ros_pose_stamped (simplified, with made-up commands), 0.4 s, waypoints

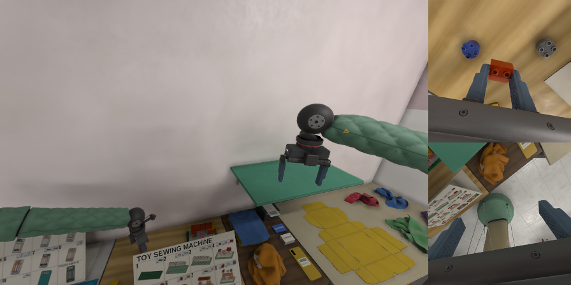R 609 -197 582, 0 0 -100, 0 -100 0, 110. L 593 479 88, 1 0 -100, -59 -81 0, 30. Base. Camera 153 19 873, 92 16 -35, 17 -99 0
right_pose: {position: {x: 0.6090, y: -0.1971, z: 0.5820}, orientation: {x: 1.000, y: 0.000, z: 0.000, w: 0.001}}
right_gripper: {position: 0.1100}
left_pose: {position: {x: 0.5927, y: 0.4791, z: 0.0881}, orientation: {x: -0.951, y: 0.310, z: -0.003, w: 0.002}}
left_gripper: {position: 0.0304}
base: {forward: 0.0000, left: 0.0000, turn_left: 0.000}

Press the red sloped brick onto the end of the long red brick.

right_pose: {position: {x: 0.6115, y: -0.1979, z: 0.5805}, orientation: {x: 1.000, y: 0.000, z: 0.000, w: 0.001}}
left_pose: {position: {x: 0.6525, y: 0.3898, z: 0.1148}, orientation: {x: -0.911, y: 0.413, z: 0.001, w: -0.001}}
left_gripper: {position: 0.0173}
base: {forward: 0.0000, left: 0.0004, turn_left: 0.000}
